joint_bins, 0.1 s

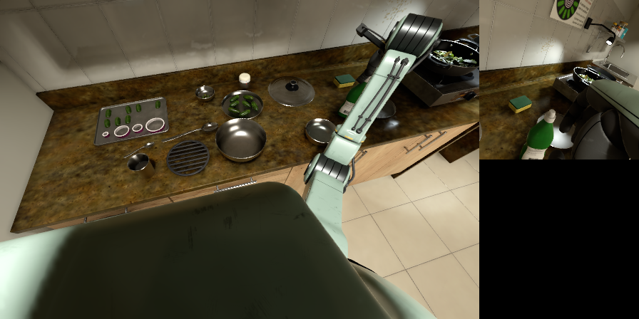R joints -43 54 94 -2 -99 21, 602 524 1143, 5 31 -95, 90 40 18, 15, tips 22 32 129, 23 81 131, 7 52 89, -13 48 79. Torso joints 560. Base. Head 76 58. Camera 45 68 1526, 13 51 -85, 97 -24 0

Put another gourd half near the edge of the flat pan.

128 128 128 128 128 128 34 128 128 128 128 128 128 128 128 128 128 128 128 128 108 128 127 128 128
